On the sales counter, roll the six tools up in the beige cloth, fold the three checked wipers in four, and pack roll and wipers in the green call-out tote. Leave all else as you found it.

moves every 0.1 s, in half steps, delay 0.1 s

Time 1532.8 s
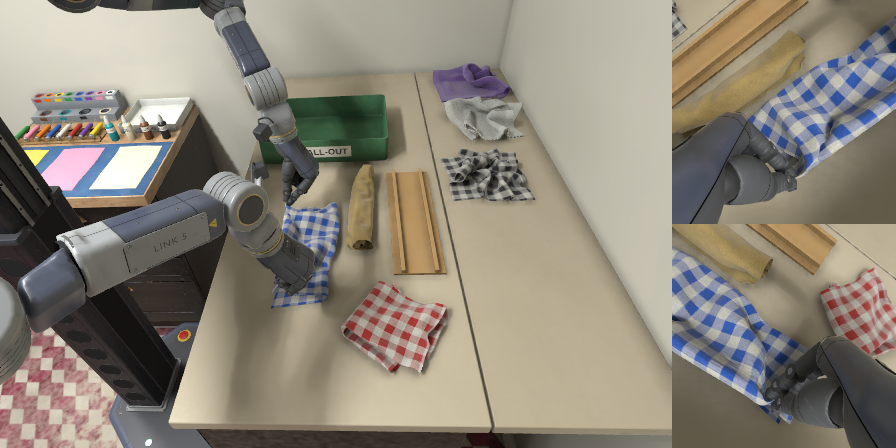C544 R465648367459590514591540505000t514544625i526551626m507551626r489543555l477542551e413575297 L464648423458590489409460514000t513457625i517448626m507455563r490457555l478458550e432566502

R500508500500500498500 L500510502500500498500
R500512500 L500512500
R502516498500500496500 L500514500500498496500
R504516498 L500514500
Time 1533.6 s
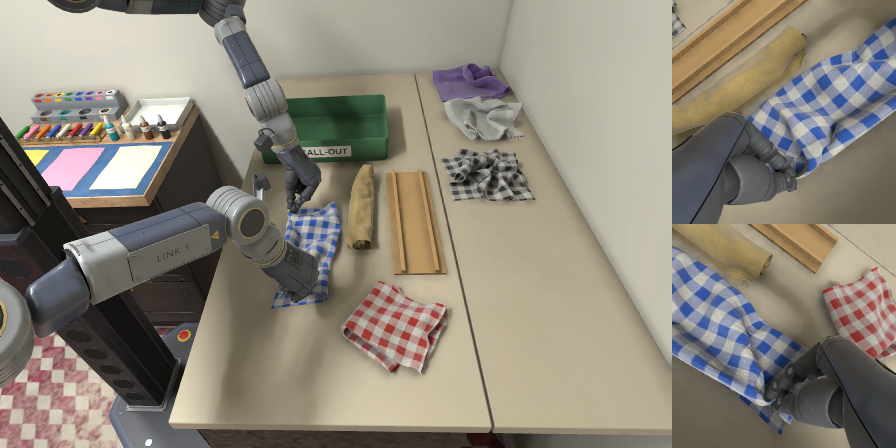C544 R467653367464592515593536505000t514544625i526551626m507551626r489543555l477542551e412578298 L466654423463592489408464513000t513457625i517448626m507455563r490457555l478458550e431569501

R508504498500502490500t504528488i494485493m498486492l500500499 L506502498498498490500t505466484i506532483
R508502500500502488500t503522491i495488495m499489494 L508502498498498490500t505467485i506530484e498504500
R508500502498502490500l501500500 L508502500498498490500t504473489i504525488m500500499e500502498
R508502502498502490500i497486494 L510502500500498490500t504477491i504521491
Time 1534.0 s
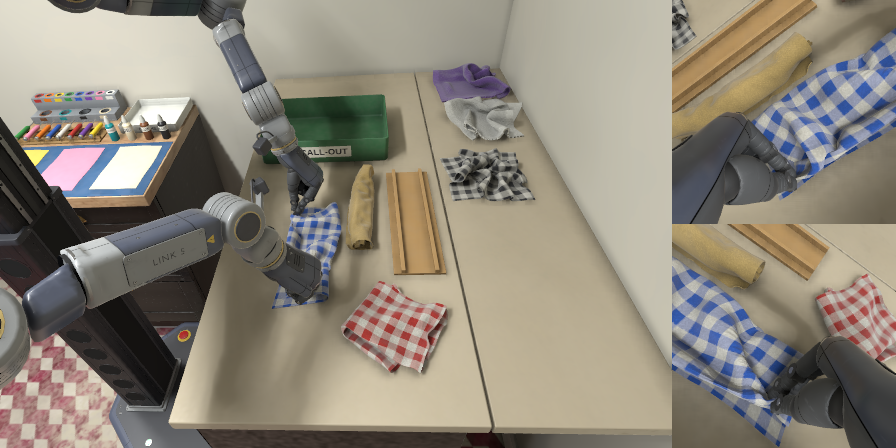C544 R470654367471594516596529503000t515543626i524552626m508551626r489543555l477542550e410580298 L469655423470594487405471512000t513458625i517448626m507455563r490457555l478458550e431571501

R508502502500500490500t502524491e498502500 L508502500500498490500
R508502500500500490500i495487495e498502500 L506502500498498490500t506474490i504524489
R506502500500502492500 L504502500498500492500t507477492i504520491m500500501
R502500500500502496500 L502500500500500496500t507476492i504520491
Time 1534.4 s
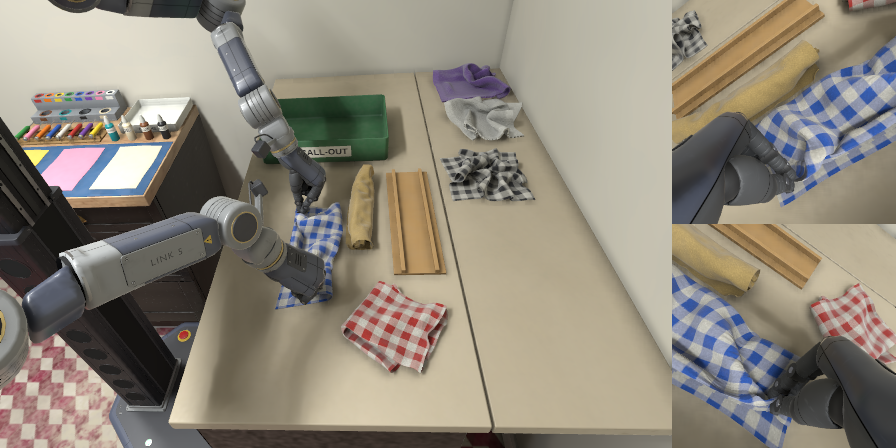C544 R472655367478596516598522502000t515542626i523552626m508551626r489543555l478542550e409581298 L471655423477596486403478511000t510458625i517450625m507455562r490457555l478458550e430572502

Li504520491
R498500500500500498500
R498500500
hold
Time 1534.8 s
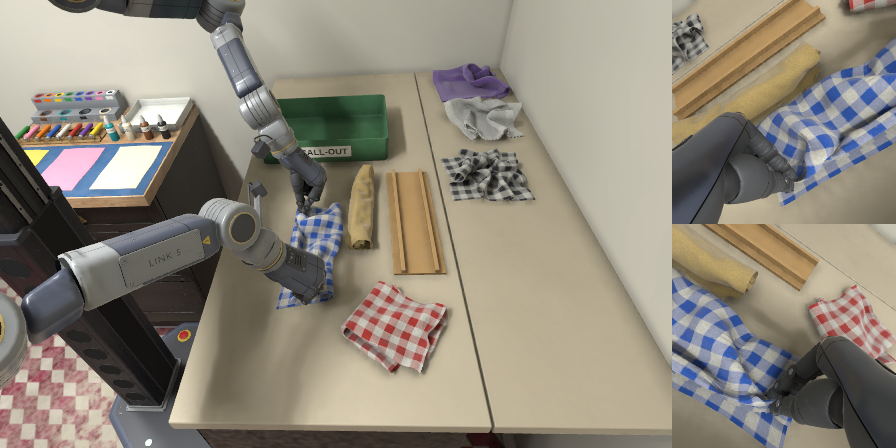C544 R473655367480597516598520502000t515542626i523551626m508551626r489543555l478542550e408582298 L471655423478597487403479511000t510457625i517450625m507454563r490457555l478458550e429573502

hold
R498498500t502523491i497487495r500500501 L498500500500500498500t507477492i504520491r500500501l500501501
Rt501512496i499495498m498498497r501498502l500499501 Lt507488496i502510496m500502503r500501502l501502502
R496498500500500498500t501493499i501510501m499512499r500499505l501498505 L496498500t505508500i499489501m500504506r500502506l501503507
Rt500481499i500518501m499517500r500498509l501497507 L496496500500500498500t505518500i498480500m500502510r501504507l501502507
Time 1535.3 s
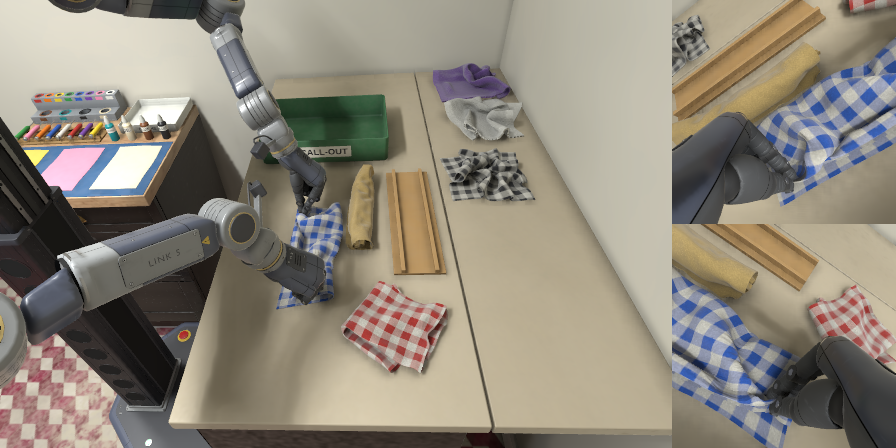C544 R473655367480597516598520502000t515541626i524551626m507552626r490542557l478541551e408581298 L471656423478597487403480511000t509458625i517449625m507455564r490458557l478459551e429573502

R494498500500500498500t501480498i501521499m500520500r500499505l501498507 L496496500498500496500t507521499i498478500m500500509r500502507l500501504
R494496502500500496500i500516498m500512500 L496498500498498496500t503517499m500500502l500500502
Rt500494499i500508498r500500502 L496498500t501507499i500494500m500500502r500499503l500500502
R496498500498500498500i499502500l500500501 L496498500500500498500i499500500
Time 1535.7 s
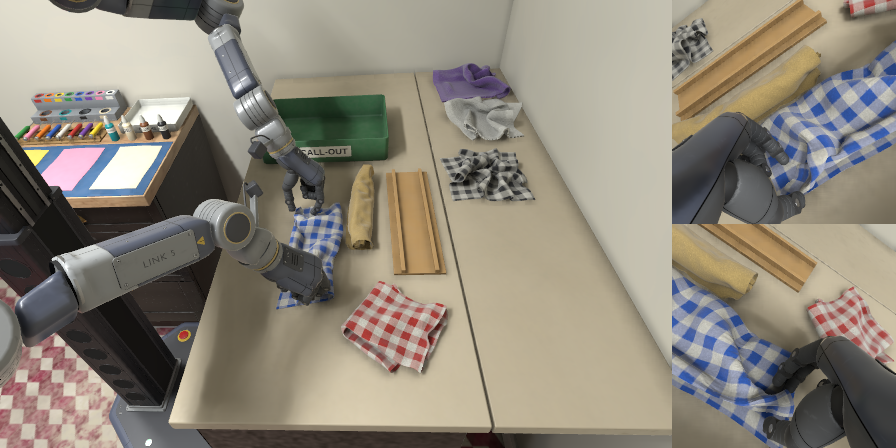C544 R472655367482597516598518502035t515522624i524571625m506571625r490541563l479539558e407582298 L471655422481597486402482511021t516478624i515428625m507457572r490460564l478461557e428574502

R496498500498500498500 L496498500500500496500i500501500
R496498500500500496500i500499500r500500502 L496498500500500496500
R494498500r500499501
R494496502500502498500 L494498502500500498500
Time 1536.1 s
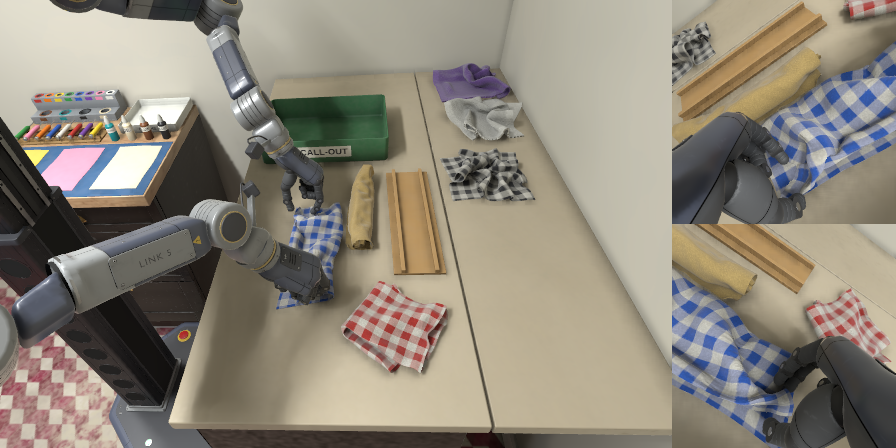C544 R472655367484597516599516502035t515522624i524571625m506572625r490541566l478539559e406583298 L471655422483597486402484511021t516478624i515428626m507457574r490460566l478461559e427574503

R496496502500502498500 L494498502500500496500
R496498500500500496500 L496498500
R496498500 L498498500500500498500
hold
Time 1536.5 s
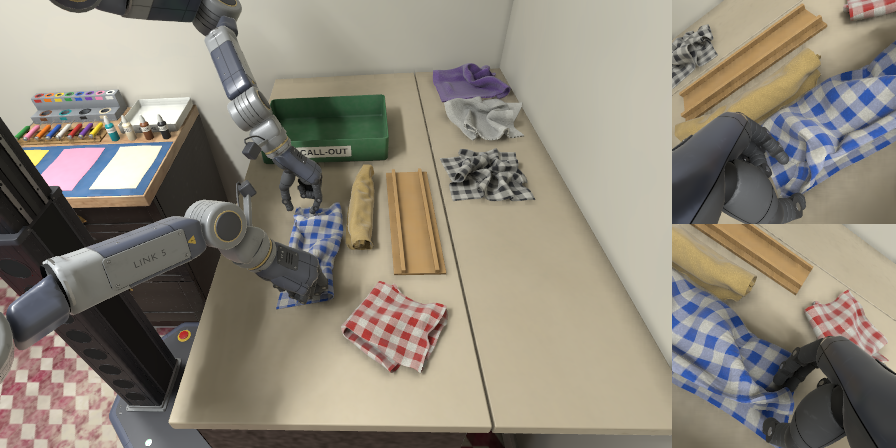C544 R471654367486598516599514501035t515522624i524571625m506572625r490540566l478539559e404583297 L470655423485598486402486511021t516478624i515428626m507457574r490460566l478461559e426575503

R498498500
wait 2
R498496500500500498500 L496494502498500498500
R496490498500500496500 L496490502498500496500
R494484498500500494500 L496486504498500494500
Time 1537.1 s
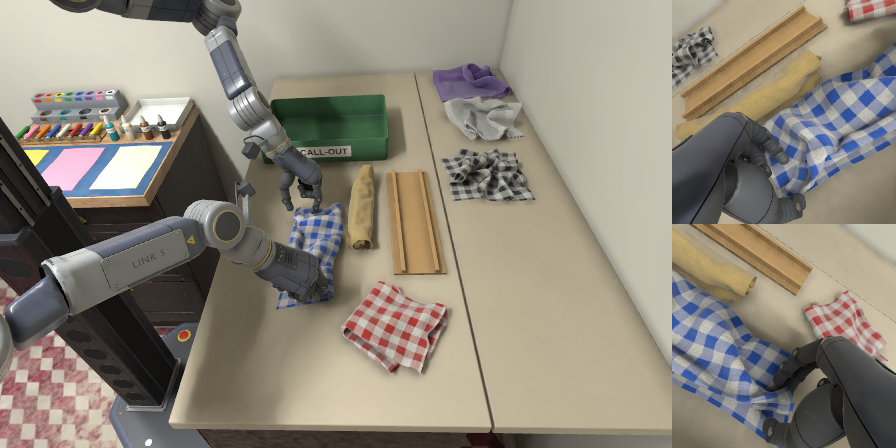C544 R471654367487598516599513501035t515522624i524571625m506572625r490540566l478539559e404583297 L470654423486598485401487511021t516478624i515428626m507457574r490460566l478461559e426575504

R494482498500498494500 L494482504498500494500
R494480496500498494500 L494478504498500494500
R494480496500500494500 L496478506498500494500e496490512
R494480496502500492500e490492490 L496480506498502494500
